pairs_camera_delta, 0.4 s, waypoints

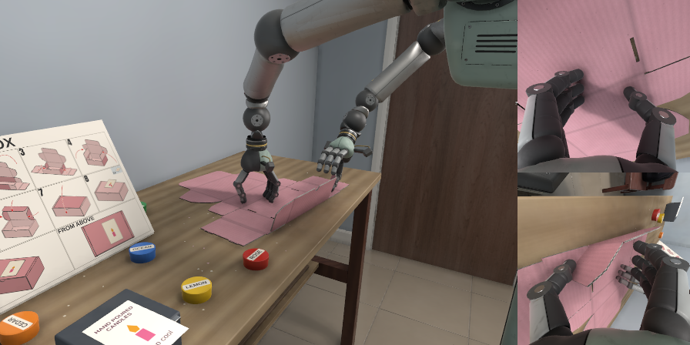R 220 17 1154, -43 81 -41, -30 -55 -78, 85, tips 0 -52 145, 23 51 147, 0 51 147, -23 51 147. L -7 71 1104, -1 95 31, -93 11 -35, 60, tips 0 40 144, 23 -38 147, 0 -38 147, -23 -38 147. Base. Camera 423, 2 -95 -30

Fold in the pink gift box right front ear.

R: position x=-54 y=+6 z=-19 rotation rx=+3.7 ry=-7.5 rz=+0.9 grip=+1 thumb thumb_x=+0 thumb_y=-1 thumb_z=+0 index index_x=+0 index_y=+0 index_z=+0 middle middle_x=+0 middle_y=+0 middle_z=+0 ring ring_x=+0 ring_y=+0 ring_z=+0 | L: position x=+1 y=+19 z=+4 rotation rx=-0.2 ry=+0.4 rz=+0.3 grip=+5 thumb thumb_x=+0 thumb_y=+2 thumb_z=+1 index index_x=+0 index_y=-4 index_z=+1 middle middle_x=+0 middle_y=-4 middle_z=+1 ring ring_x=+0 ring_y=+0 ring_z=+1 | base forward=+0 left=+0 turn_left=+0.0
